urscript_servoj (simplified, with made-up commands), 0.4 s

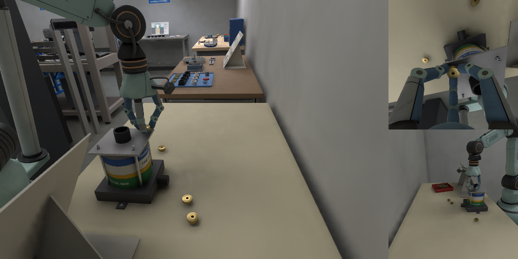R joints -16 -6 112 -3 64 160, 342 95 166, -1 0 -100, -80 -60 0, 19, tips 0 -18 145, 15 9 145, -15 9 146. Torso joints 168. Base. Camera 500 -430 431, -4 88 -47, 100 2 -5
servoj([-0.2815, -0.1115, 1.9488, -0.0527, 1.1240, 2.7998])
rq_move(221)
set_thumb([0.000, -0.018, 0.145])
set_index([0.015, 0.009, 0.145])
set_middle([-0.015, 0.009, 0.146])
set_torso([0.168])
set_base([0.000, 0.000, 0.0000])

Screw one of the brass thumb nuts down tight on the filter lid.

servoj([-0.2858, -0.1172, 1.9290, -0.0555, 1.1504, 2.4983])
rq_move(218)
set_thumb([0.000, -0.020, 0.145])
set_index([0.017, 0.010, 0.146])
set_middle([-0.017, 0.010, 0.146])
set_base([0.000, 0.000, -0.0002])
